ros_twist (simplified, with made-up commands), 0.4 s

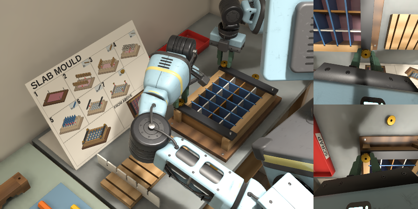R 592 -170 96, 0 0 -100, -93 -35 0, 26. L 557 82 94, 0 -1 -100, 6 100 0, 26. Base. Camera -92 717 971, 55 -46 -70, -66 -75 -2

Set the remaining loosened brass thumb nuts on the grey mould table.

right_twist: {linear: {x: 0.000, y: 0.000, z: 0.003}, angular: {x: 0.00, y: 0.01, z: 2.06}}
right_gripper: {position: 0.000}
left_twist: {linear: {x: 0.000, y: 0.001, z: 0.003}, angular: {x: -0.01, y: 0.01, z: 2.06}}
left_gripper: {position: 0.000}
cmd_vel: {linear: {x: 0.000, y: 0.000}, angular: {z: 0.000}}
